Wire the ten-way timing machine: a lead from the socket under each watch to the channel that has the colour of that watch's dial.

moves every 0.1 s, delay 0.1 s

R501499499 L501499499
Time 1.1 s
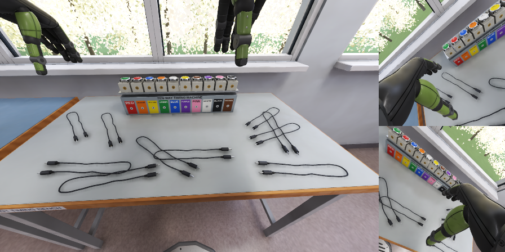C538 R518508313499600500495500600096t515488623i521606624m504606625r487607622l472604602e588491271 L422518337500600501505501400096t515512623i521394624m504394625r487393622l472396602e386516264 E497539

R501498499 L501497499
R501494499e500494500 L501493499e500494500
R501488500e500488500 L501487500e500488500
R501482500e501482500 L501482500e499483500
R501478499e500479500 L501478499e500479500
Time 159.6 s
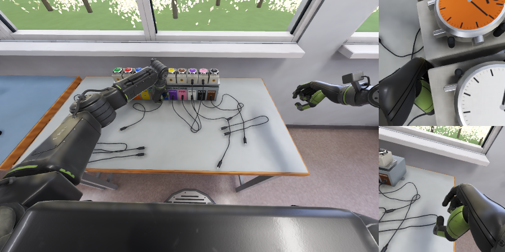C555 R607591343460590516519491598013t517527606i517567608m506543574r490540566l479539560e635551237 L466631391541584535585451519000t513462604i518441608m506455563r490457556l478458551e430572314 E501556

hold
hold
L501499508500499500500
L501499508499497500500
L501499509498496500500
L501499509498496500500
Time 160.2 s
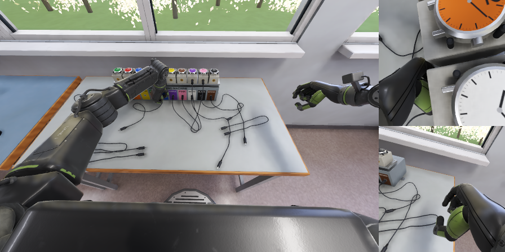C555 R607591343460590516519491598013t517527606i517567608m506543574r490540566l479539560e635551238 L466631392539585535585452522000t513462604i518441608m506455563r490457556l478458551e431572315 E501556

L500499509498496500500
L500499508498496500500
L500499508
L500499509500499500500
hold
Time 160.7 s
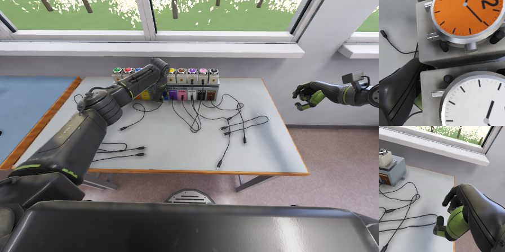C555 R607591343460590516519491598013t517527606i517567608m506543574r490540566l479539560e635551237 L465631392537586534583453529000t511462604i518441608m506455563r490457556l478458551e435571316 E501556

hold
hold
L500499509
hold
hold
hold
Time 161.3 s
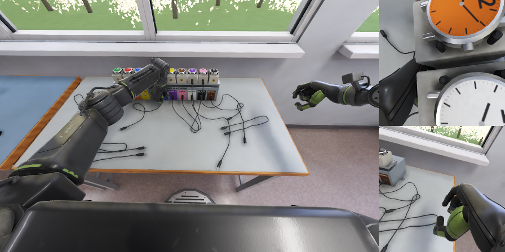C555 R607591343460590516519491598013t517527606i517567608m506543574r490540566l479539560e635551237 L465631392537586534583453529000t511462604i518441608m506455563r490457556l478458551e436571316 E501556

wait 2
L500497507
L499496507
L501497508
L502499508
L501500509
L499500510t510478485i506526482
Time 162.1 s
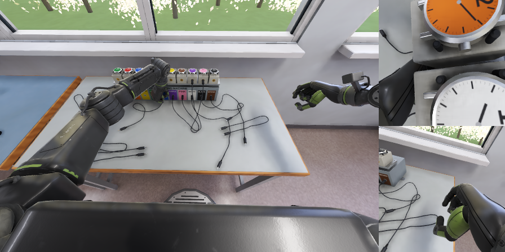C555 R607591343460590516519491598013t517527606i517567608m506543574r490540566l479539560e635551237 L466631393537586534583453529000t511461604i518442607m506455563r490457556l478458551e437571316 E501556

L497499509
L496497509
L498496508
L499495509
L500496509
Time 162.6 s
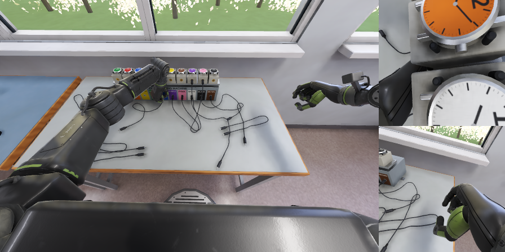C555 R607592343460590516519491598013t517527606i517567608m506543574r490540566l479539560e635551237 L465631393537586534583453529000t510461604i518442607m506455563r490457556l478458551e437571316 E501556

L500498509
hold
hold
hold
L499499499t506489494i503515493
L499498496t500501500i500501500
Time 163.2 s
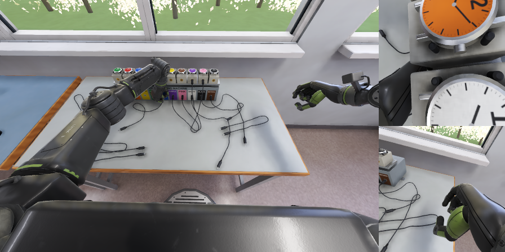C555 R607591343460590516519491598013t517527606i517567608m506543574r490540566l479539560e635551238 L465631394537586534583453530000t509461604i518442607m506455563r490457556l478458551e438571316 E501556

Lt499502499i500498500
L500498498t499503500i500496499
L500498496501503500500t502507501i499494499m500501503r500501502l500501501
L499498494503506500500t506508503i499494500m500501507r500503503l501503503
L498498492505509500500t507505502i499495500m500502507r500502506l501502505
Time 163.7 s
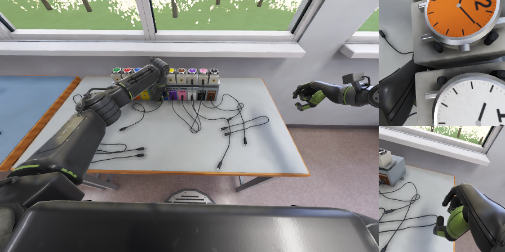C555 R607592343460590516519491598013t517527606i517567608m506543574r490540566l479539560e635551236 L465631391537586535584452527004t509465604i518438607m506455563r490457556l478458551e433572313 E501556

L497498491507511500500i500499500m500501507r500501504
L497498490507512500500t503500500i500501500m500500505r500500503l500500502
L497498490507512499500t502500500r500500502l500499503
L498499492505510499500r500500502
L498498494504507499500m500500501r500500502
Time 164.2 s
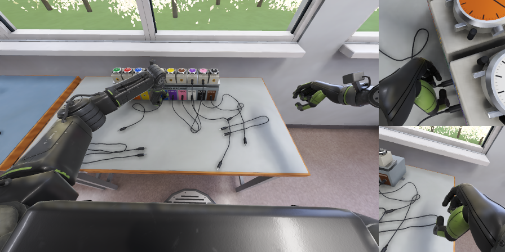C555 R607592343460590516519491598013t517527606i517567608m506543574r490540566l479539560e635551236 L465630387545582537587450505010t516470606i517435607m506457573r490460562l478461556e420575309 E501556

Li500501500m500500501r500500502l500500501
L499499498501501500500r500500502
Lr500500502l500501501
hold
Lt500496500i500505500l501501501
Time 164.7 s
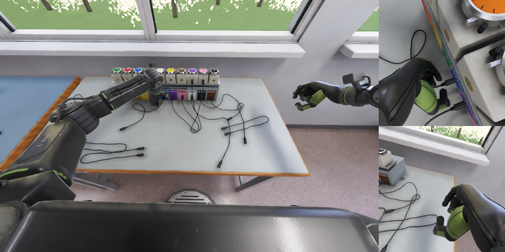C555 R607592343460590516519491598013t517527606i517567608m506543574r490540566l479539560e635551236 L465630386547580537587450497009t517470606i518435608m506457574r490460565l478461559e416575308 E501556

L499500499
L499501500499500499500t500496500
Li500505500
Lt500498500i500505500
hold
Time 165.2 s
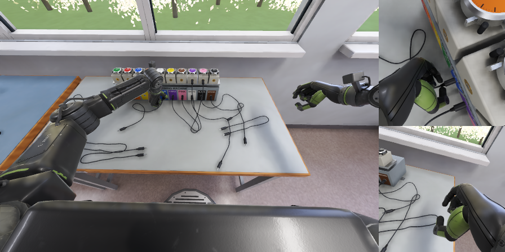C555 R607592343460590516519491598013t517527606i517567608m506543574r490540566l479539560e635551236 L465630386548580536586449498002t517466606i518441608m506457574r490460566l479461560e417575308 E501556

Lt500498500i500505500
Lt500497500i500501500
hold
Lt500497500i500499499
Lt500497500
Lt500496500
